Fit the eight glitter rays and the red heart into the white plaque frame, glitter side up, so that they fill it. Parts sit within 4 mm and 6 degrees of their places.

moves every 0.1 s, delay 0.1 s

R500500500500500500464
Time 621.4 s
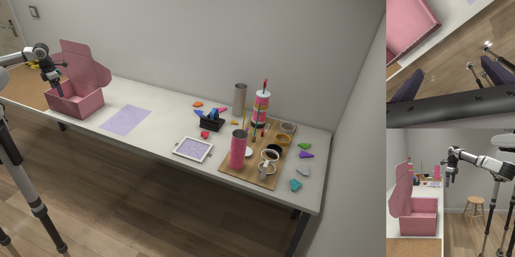C538 R320688576505600505565500424110e235648542

R497499500500499500500
R492497499501497500500
R482494498502494501500
R472491497504491502500
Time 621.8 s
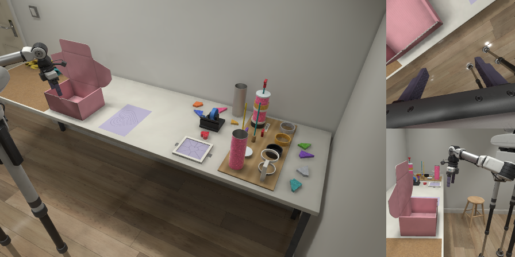C538 R318688575504600506567501426081e234648541

R461487496505488502500
R452484495506484501500
R446483494507482501500
R444482494508482501500
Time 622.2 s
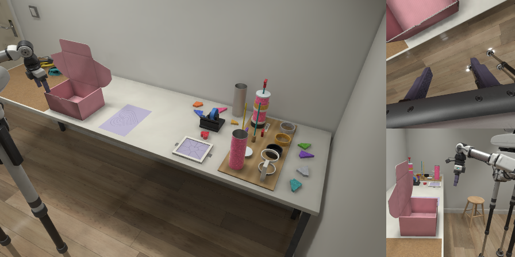C538 R304683574501599512578507437074e224645529

R446482494508483501500
R449483495508484500500
R455485495507485500500
R463488496505488500500e489493461
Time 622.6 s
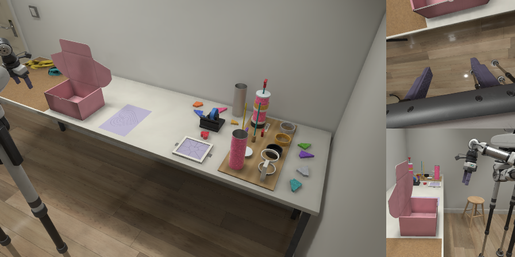C538 R279675571496597525591513462074e213645510

R473491497504491500500e495488468
R483494498503494500500e498491479
R491497499
hold
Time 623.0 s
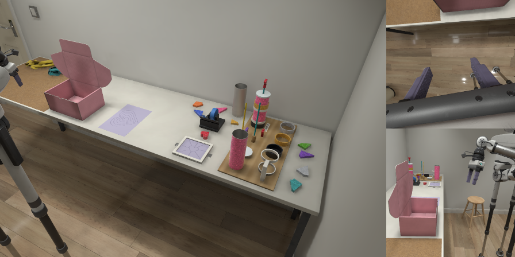C538 R270672570493595529595515473074e209642496

hold
hold
R500499500
R500494500e500493501
R500486500e500485500
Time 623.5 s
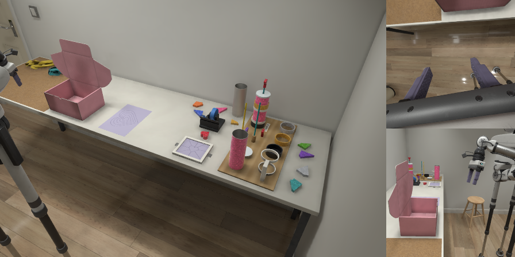C538 R269672570493595529595515473074e209642496

R500481500e500480500
R500482500e500481500
R500487500e500487500
hold
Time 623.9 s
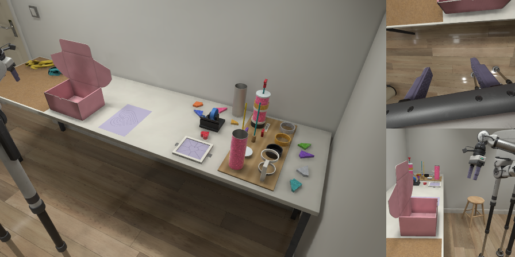C538 R269664570493595529595515473074e209635496

R500500500
hold
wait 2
B502499497
B506496490
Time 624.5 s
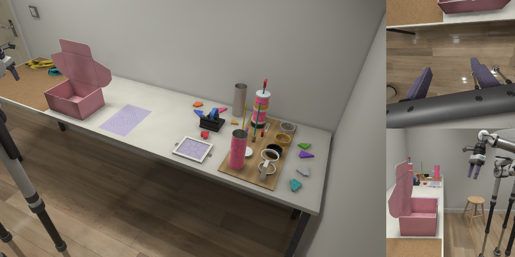C538 R269664570493595529595515473074e209634496

B512492481
B517488472
B522485464
B527481457
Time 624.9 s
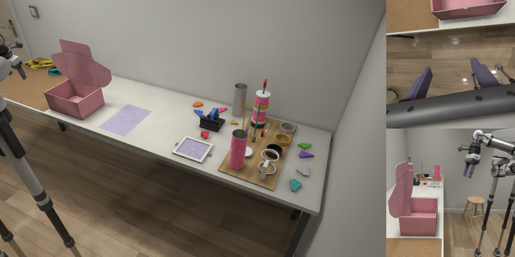C538 R279664574495595529594515469074e216634503

B531478450
B535475443
B538473437
B541470431
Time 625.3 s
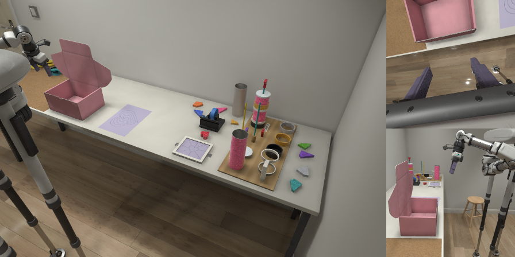C538 R312664584499595530589515456074e239634522

B544467426
B546465422
B548464419
B549462417
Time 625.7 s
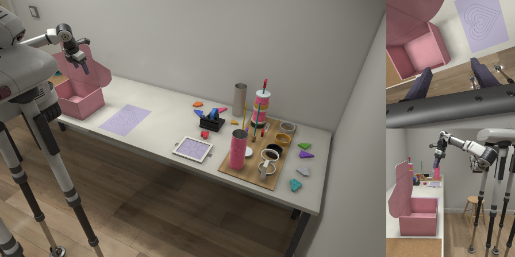C538 R361664590505596529578515439074e278634544

B551461415
B551461414
B551462414
B550462415
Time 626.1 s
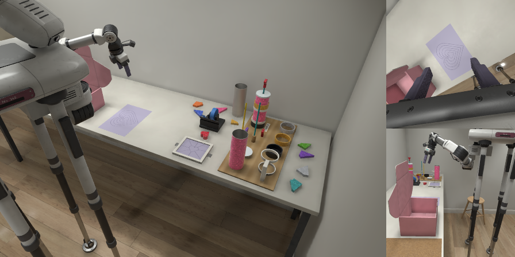C538 R420664583511596527561515422074e327634558

B549463417
B548464419
B546465423
B543467427
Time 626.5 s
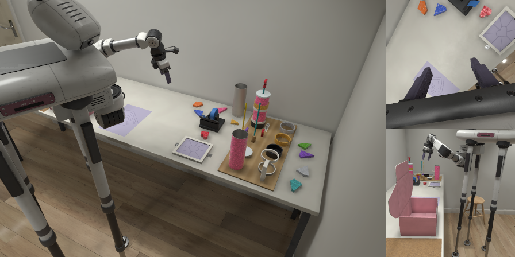C538 R474664564517596524541515410074e378634561

B540470432
B537473438
B534476444
B530479451
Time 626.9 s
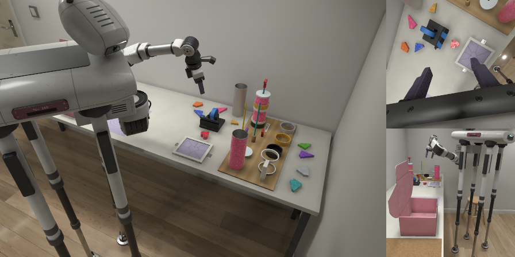C538 R514664537522596520523515404074e420634554

B526482458
B521486466
B516489474
B511493482
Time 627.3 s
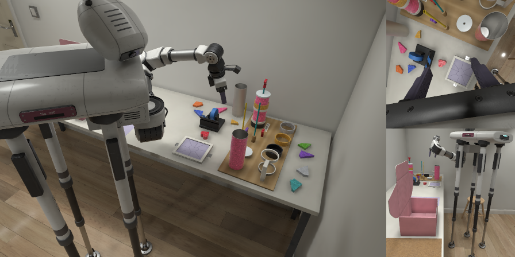C538 R537664517524596517511515402074e445634545

B506496490
hold
hold
hold
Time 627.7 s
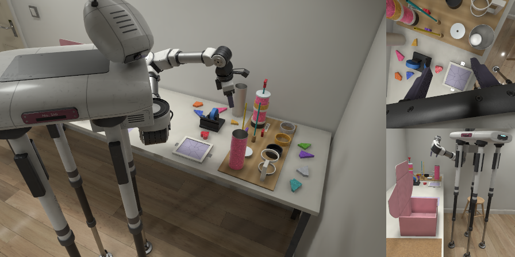C538 R543664511525596516507515401074e452634542

hold
hold
hold
hold
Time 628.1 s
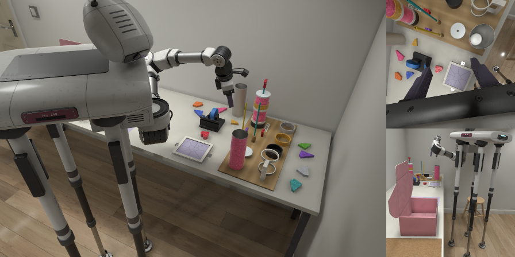C538 R542664511525595516507515401074e452634543

R498503503500499500500
R495508508500497500500
R491515516500493500500
R487521523500490500500
R483528529499488499500
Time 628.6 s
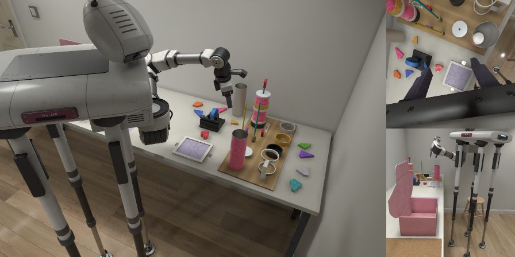C538 R541667515524595517511515402074e449636543

R481531532499487499500
R482528530500488500500
R486522524500490500500
R491515516500494500500
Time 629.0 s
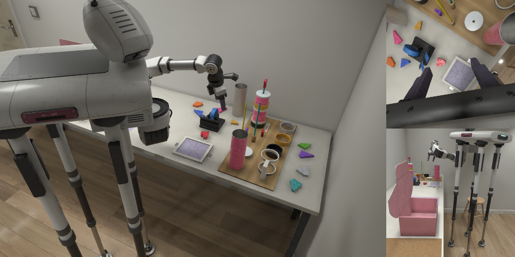C538 R534678527522596520528514405074e438643542

R494509510500496500500
R497504504
hold
hold
